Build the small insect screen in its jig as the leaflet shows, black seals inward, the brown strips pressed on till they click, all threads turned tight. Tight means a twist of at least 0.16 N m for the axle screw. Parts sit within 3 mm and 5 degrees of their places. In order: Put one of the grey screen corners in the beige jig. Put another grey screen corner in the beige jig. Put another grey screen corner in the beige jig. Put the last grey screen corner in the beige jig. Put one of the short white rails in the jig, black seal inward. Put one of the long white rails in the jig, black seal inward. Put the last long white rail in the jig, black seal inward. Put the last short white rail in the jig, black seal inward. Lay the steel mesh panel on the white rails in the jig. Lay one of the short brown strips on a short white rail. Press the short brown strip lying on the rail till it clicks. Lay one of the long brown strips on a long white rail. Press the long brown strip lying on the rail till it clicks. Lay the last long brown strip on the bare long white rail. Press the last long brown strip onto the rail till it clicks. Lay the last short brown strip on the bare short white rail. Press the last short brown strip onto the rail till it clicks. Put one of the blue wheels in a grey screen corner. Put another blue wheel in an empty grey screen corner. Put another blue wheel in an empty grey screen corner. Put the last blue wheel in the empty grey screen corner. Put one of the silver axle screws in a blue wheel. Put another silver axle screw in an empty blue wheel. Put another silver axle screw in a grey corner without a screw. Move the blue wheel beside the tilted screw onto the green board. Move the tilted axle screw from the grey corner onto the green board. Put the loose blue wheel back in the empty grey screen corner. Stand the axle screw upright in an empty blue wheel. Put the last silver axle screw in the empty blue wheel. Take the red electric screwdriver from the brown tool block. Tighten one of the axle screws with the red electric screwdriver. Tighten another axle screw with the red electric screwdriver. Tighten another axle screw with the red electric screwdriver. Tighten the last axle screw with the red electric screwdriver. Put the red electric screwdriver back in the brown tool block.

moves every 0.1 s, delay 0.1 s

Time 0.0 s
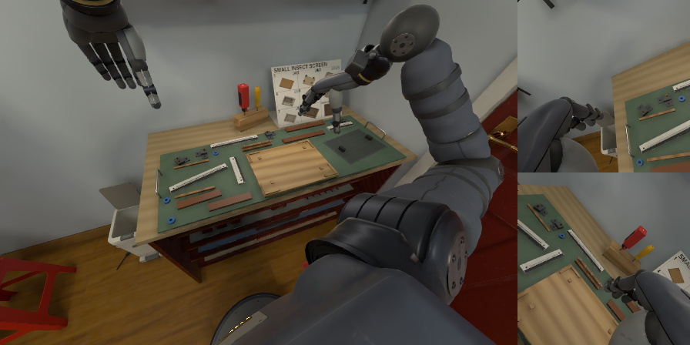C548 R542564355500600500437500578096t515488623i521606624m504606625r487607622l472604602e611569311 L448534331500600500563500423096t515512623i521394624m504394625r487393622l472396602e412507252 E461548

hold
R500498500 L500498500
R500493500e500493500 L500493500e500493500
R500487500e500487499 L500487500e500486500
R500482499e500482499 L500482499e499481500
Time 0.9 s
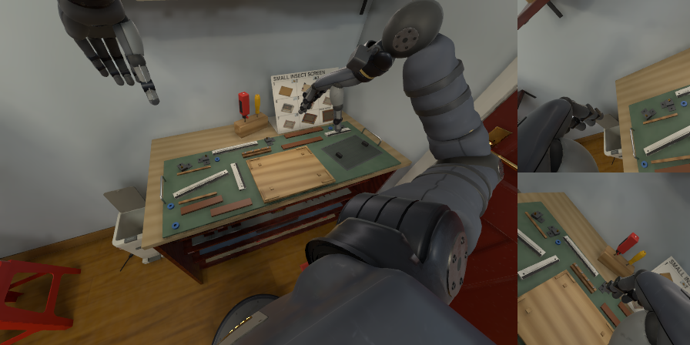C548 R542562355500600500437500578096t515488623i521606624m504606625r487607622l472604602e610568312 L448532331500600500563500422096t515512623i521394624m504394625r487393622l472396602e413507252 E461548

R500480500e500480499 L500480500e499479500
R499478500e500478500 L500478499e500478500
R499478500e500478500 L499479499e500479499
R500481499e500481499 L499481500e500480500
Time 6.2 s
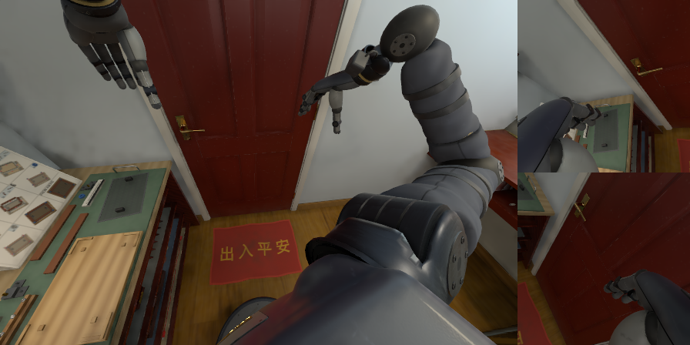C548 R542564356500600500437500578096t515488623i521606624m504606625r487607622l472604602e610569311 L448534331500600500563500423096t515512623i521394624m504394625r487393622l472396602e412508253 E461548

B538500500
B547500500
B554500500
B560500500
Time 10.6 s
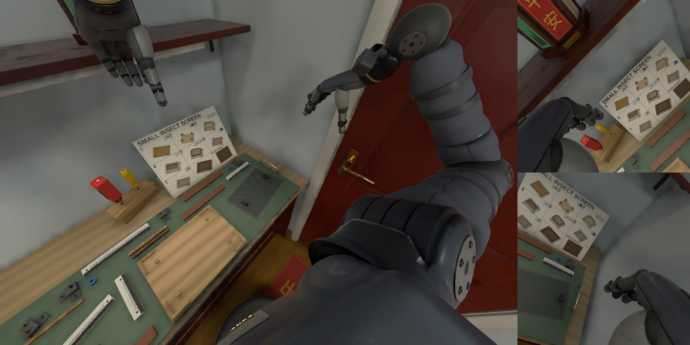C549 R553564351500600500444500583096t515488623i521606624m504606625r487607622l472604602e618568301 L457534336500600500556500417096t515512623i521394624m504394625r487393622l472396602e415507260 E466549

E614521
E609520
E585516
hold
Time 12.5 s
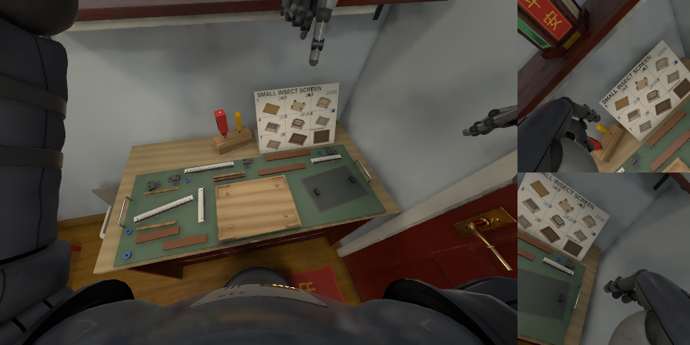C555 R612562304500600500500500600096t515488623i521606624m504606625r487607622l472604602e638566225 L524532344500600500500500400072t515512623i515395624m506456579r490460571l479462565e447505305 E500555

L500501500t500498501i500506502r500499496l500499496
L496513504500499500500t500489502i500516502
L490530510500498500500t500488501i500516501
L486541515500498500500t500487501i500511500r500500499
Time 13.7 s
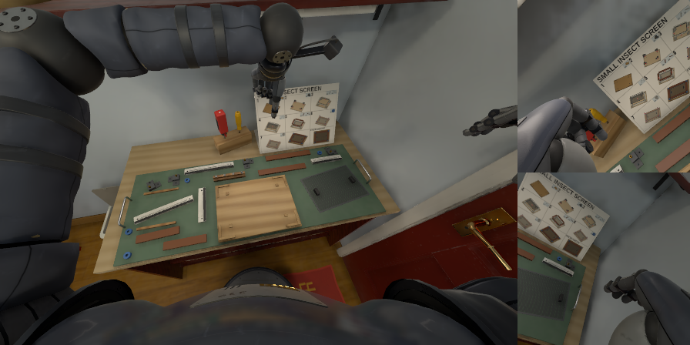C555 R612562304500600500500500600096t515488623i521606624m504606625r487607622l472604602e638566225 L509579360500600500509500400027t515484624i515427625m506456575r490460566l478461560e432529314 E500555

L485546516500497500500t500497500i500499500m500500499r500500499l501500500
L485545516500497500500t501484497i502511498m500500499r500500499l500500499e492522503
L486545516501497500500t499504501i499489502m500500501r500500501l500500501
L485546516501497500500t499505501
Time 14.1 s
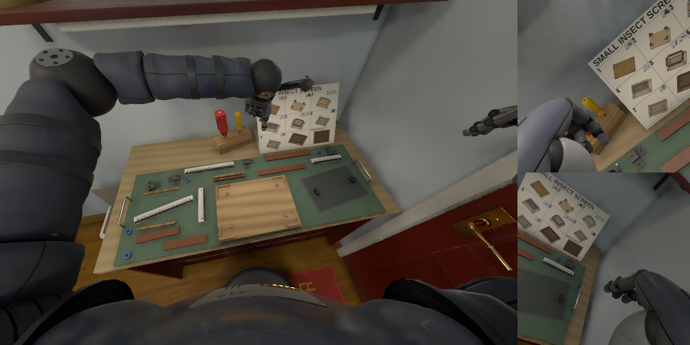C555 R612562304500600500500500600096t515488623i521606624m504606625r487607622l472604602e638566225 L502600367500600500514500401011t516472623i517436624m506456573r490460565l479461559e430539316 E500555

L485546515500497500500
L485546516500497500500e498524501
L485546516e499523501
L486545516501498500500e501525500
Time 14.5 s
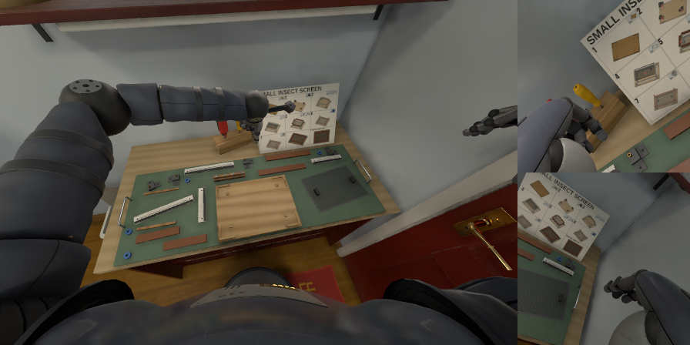C555 R612561304500600500500500600096t515488623i521606624m504606625r487607622l472604602e638566225 L496620374500600499518500402024t515480624i515426625m506456574r490460566l479461559e429550317 E500555

L486545516501497500500e502526499
L486546516500497499500e505526499
L485546515500497500500e505527497
L485546515501497500500e508528497
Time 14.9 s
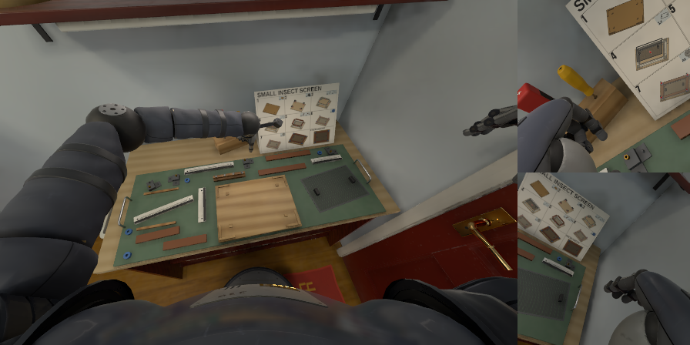C555 R612562304500600500500500600096t515488623i521606624m504606625r487607622l472604602e638566225 L490638381500600499521499402024t515480624i515426625m506456574r490460566l479461559e430559317 E500555

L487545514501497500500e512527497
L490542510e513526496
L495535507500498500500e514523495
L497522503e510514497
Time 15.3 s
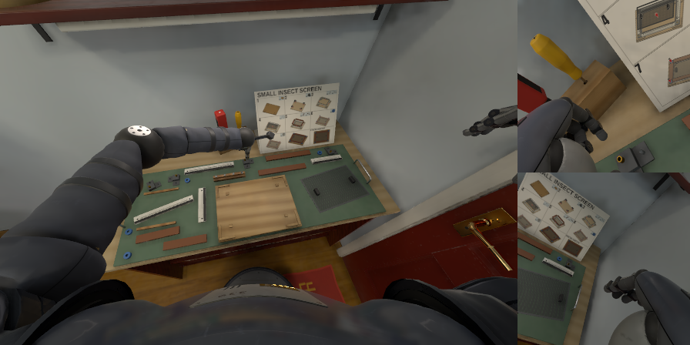C555 R612562304500600500500500600096t515488623i521606624m504606625r487607622l472604602e638566225 L485658386500600499525499403024t515480624i515426625m506456574r490460566l479461559e435572315 E500555

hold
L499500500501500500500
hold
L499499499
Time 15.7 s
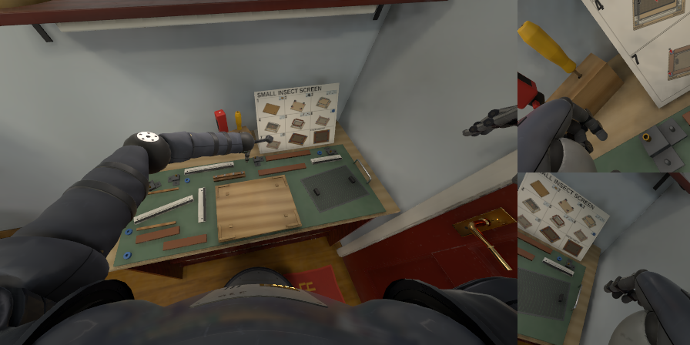C555 R612562304500600500500500600096t515488623i521606624m504606625r487607622l472604602e638566225 L485661386500600500526500403024t515480624i515426625m506456574r490460566l479461559e437575314 E500555

L494490494500501500500
L486478486500503500500
L475478476500505500500
L466487467500507500500
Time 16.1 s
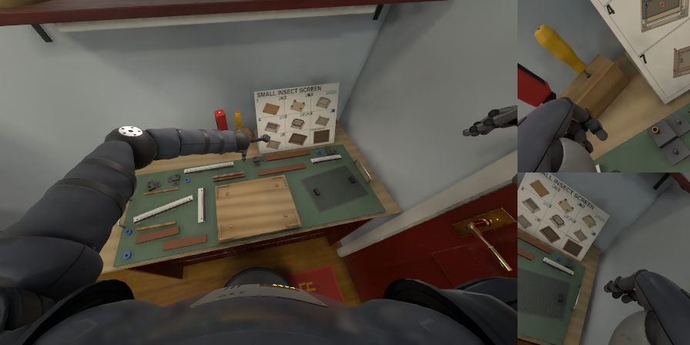C555 R612562304500600500500500600096t515488623i521606624m504606625r487607622l472604602e637566225 L478654380500600500521501402024t515480624i515426625m506456574r490460566l479461559e425569314 E500555

L461493462499507499500e446485485
L461494462499507499500e449486481
L462495462499507500500e453487478
L462495462500507500500
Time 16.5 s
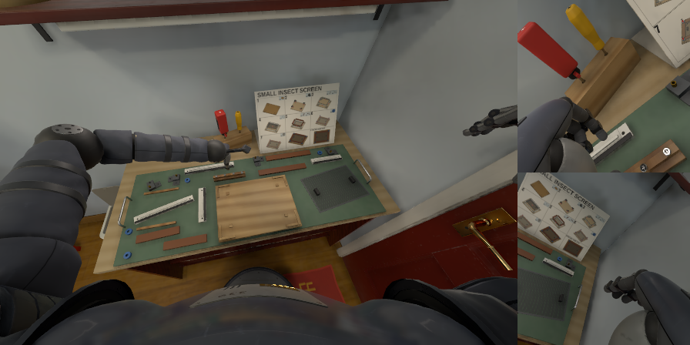C555 R612562304500600500500500600096t515488623i521606624m504606625r487607622l472604602e638566225 L462651364500600500511500401024t515480624i515426625m506456574r490460566l479461559e402563305 E500555

L462494462500507500500
L462494462499507500500
L462494463499507500500e461489463
L462495463499508500500e464488460
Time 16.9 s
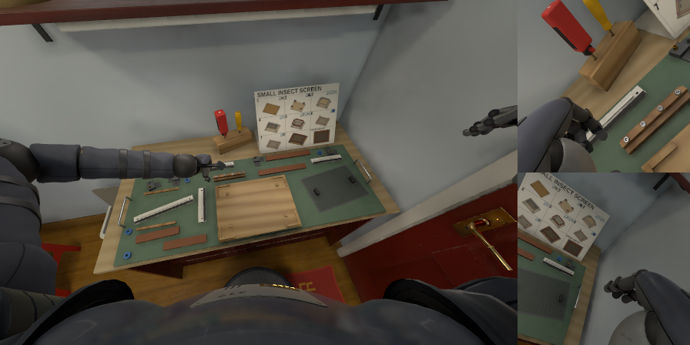C555 R612562304500600500500500600096t515488623i521606624m504606625r487607622l472604602e638566225 L445649347500600500500500400024t515480624i515426625m506456574r490460566l479461559e383559290 E500555

L463495463499508500500
L463495462500507500500e466497445
L462494462500507500500e470498440
L461494462500507500500e475495437
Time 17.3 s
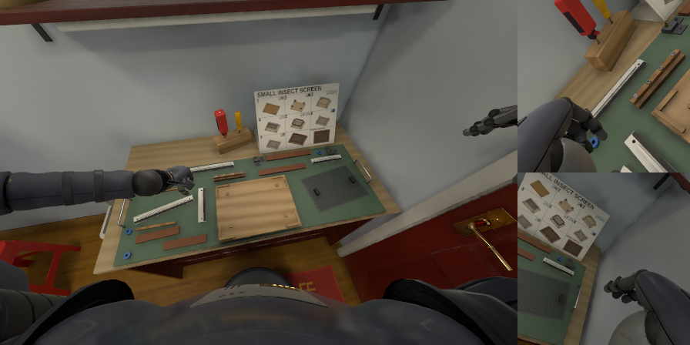C555 R612562304500600500500500600096t515488623i521606624m504606625r487607622l472604602e638566225 L428646330500600500489500401024t515480624i515426625m506456574r490460566l479461559e368556266 E500555

L462494463499507500500e481495434
L462495463499507500500
L462495463500507500500
L463494463500506500500
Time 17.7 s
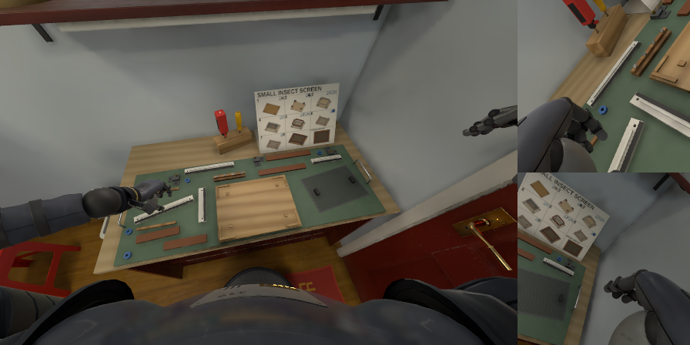C555 R612562304500600500500500600096t515488623i521606624m504606625r487607622l472604602e638566225 L412644314500600500478500402024t515480624i515426625m506456574r490460566l479461559e362554237 E500555

L467495466499506500500
L472496472499506500500
L482498484
L493500495
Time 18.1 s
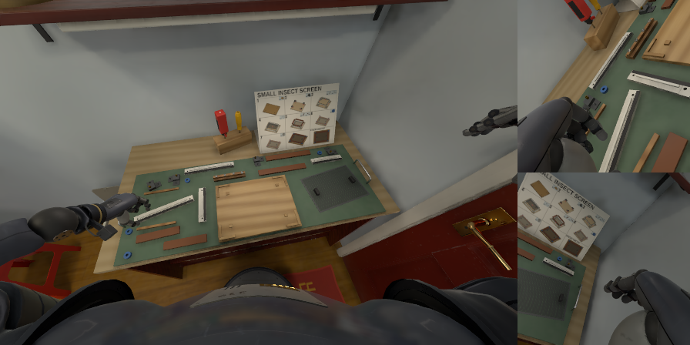C555 R612562304500600500500500600096t515488623i521606624m504606625r487607622l472604602e638566226 L400642302501600500471500404024t515480624i515426625m506456574r490460566l479461559e364549220 E500555

hold
L500500501500500500500
L500500500
Le500503497
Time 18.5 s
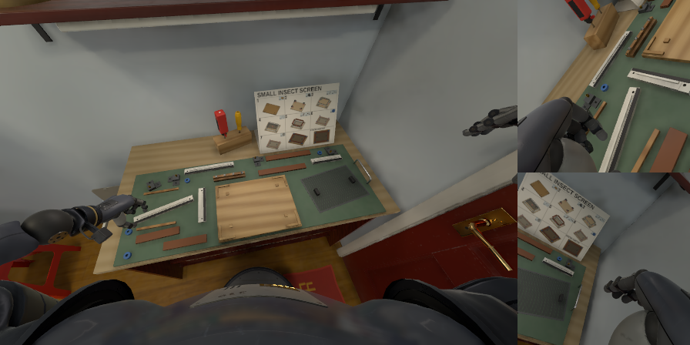C555 R612562304500600500500500600096t515488623i521606624m504606625r487607622l472604602e638566225 L400642302500600500471500404024t515480624i515426625m506456574r490460566l479461559e364548219 E500555

hold
R500499500e501502503 L500499500e501504496
Re502503506 L500499500e501507494
Re502505507 Le502510492
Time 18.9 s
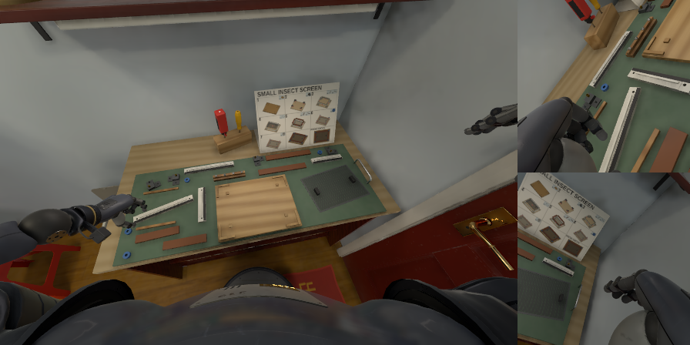C555 R612559303500600500500500600096t515488623i521606624m504606625r487607622l472604602e638565227 L400639302500600500471500404024t515480624i515426625m506456574r490460566l479461559e364548218 E500555

Re502505508 Le502511491
Re502505508 Le502511492
Re502505508 Le502511493
Re502505508 Le502511493
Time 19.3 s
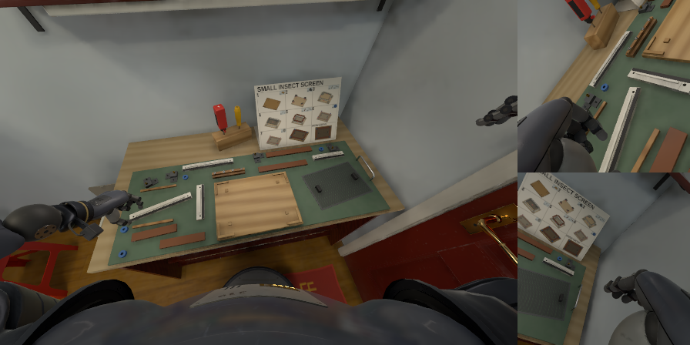C555 R612553304500600500500500600096t515488623i521606624m504606625r487607622l472604602e639561230 L400633302500600500471500404024t515480624i515426625m506456574r490460566l479461559e365547214 E500555

Re502505508 Le502512493
R500500500e502505508 L500500500e503513492
Re501505507 L500501500e502513493
R500500500e501503504 Le501508496
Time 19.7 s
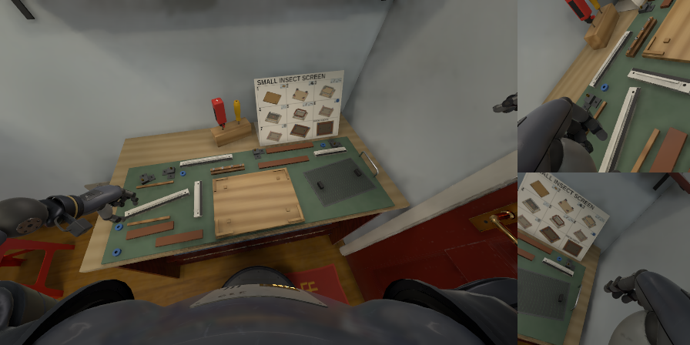C555 R612546303500600500500500600096t515488623i521606624m504606625r487607622l472604602e640556232 L400626302500600500471500404024t515480624i515426625m506456574r490460566l479461559e366544212 E500555

hold
hold
hold
hold
hold
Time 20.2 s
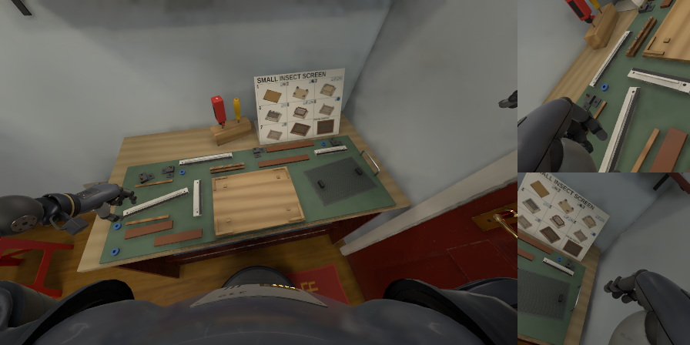C555 R612545304500600500500500600096t515488623i521606624m504606625r487607622l472604602e640556233 L400625302500600500471500404024t515480624i515426625m506456574r490460566l479461559e366545211 E500555

L515502513500498500500
L530504526500496500500
L538505534500494500500
L540505536500493500500
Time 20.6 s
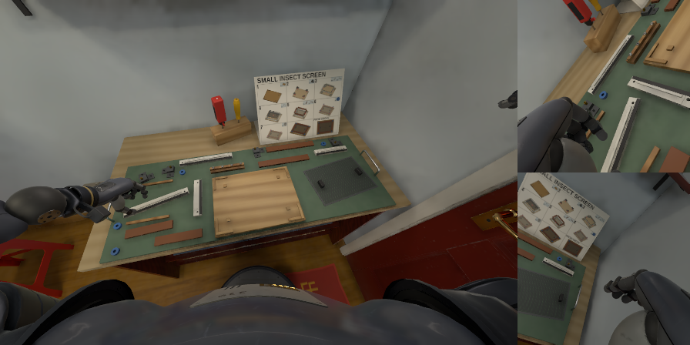C555 R612545304500600500500500600096t515488623i521606624m504606625r487607622l472604602e640556234 L410627311500600500476500403024t515480624i515426625m506456574r490460566l479461559e363550225 E500555

L541505536500493500500
L540505535500493500500
L540505535501493500500
L541505534501494500500
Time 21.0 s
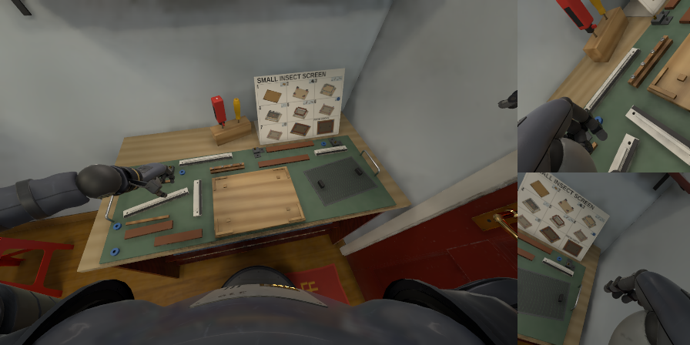C555 R612545304500600500500500600096t515488623i521606624m504606625r487607622l472604602e640556233 L428629327500600500486500401024t515480624i515426625m506456574r490460566l479461559e364556254 E500555

L541505535500494500500e522509563
L540505535500493500500
L540505535501493501500
L541505534500494500500
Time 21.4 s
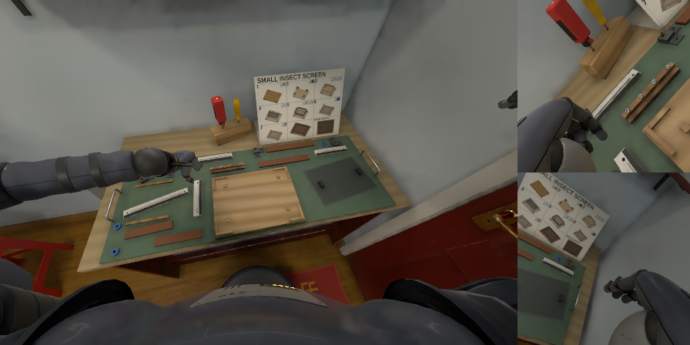C555 R612545304500600500500500600096t515488623i521606624m504606625r487607622l472604602e640556233 L446632342500600500496500400024t515480624i515426625m506456574r490460566l479461559e376561280 E500555

L541505535500494500500
L540505535501494500500e541508542
L540505535501494500500e543507538
L540504535500493500500e544508533
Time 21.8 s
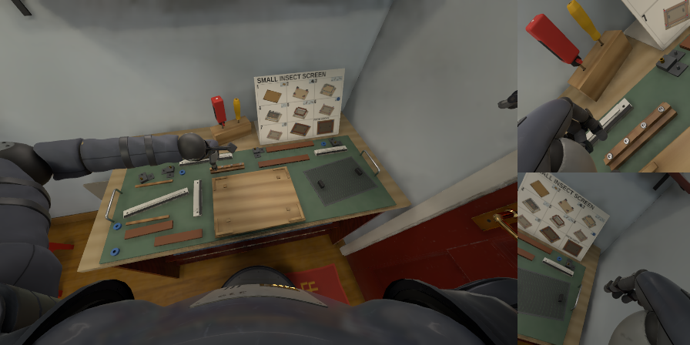C555 R612545304500600500500500600096t515488623i521606624m504606625r487607622l472604602e640556233 L464634358500600500506500400024t515480624i515426625m506456574r490460566l479461559e394565299 E500555

L540505534500493500500e548508530
L540505535501494500500
L540505535501494500500
L540505534501494500500
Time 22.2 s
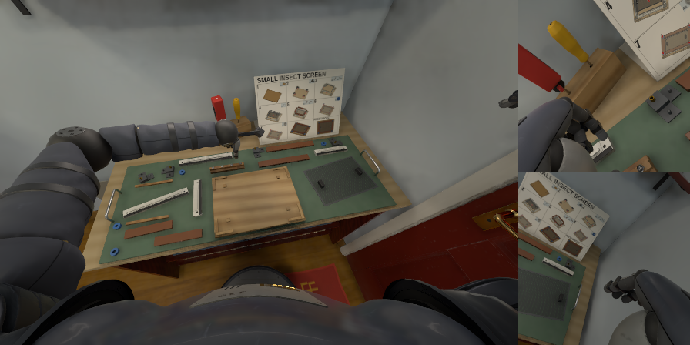C555 R612545304500600500500500600096t515488623i521606624m504606625r487607622l472604602e640555233 L479635372500600499515499401024t515480624i515426625m506456574r490460566l479461559e410567309 E500555

L540506534501494500500
L538509533501494500500e560506510
L529516526501494500500
L519521517501496500500
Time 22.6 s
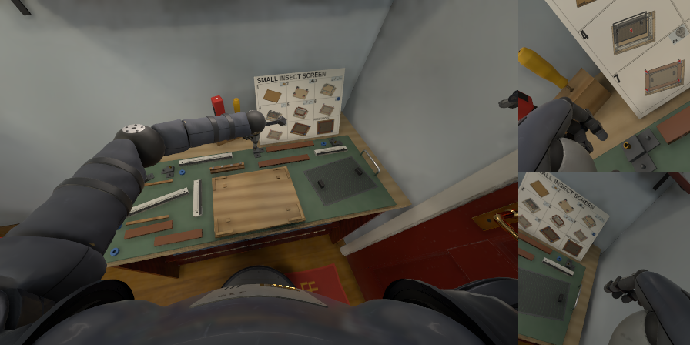C555 R612545304500600500500500600096t515488623i521606624m504606625r487607622l472604602e639556233 L498640387500600499525500403024t515480624i515426625m506456574r490460566l479461559e441572315 E500555

L508515508500498500500
hold
L498501500501500500500
hold
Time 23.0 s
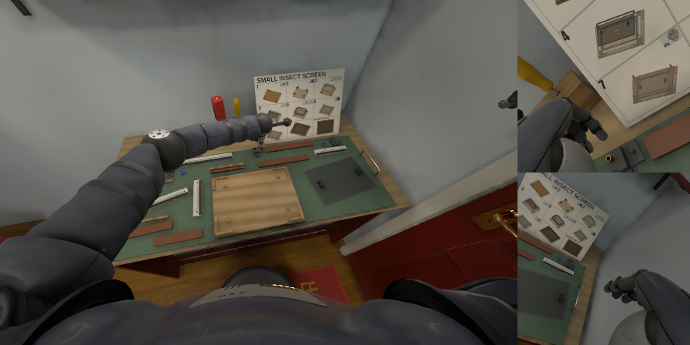C555 R612545304500600500500500600096t515488623i521606624m504606625r487607622l472604602e640556233 L500644390500600499527499404024t515480624i515426625m506456574r490460566l479461559e447574315 E500555

L500500500
hold
hold
L499508500
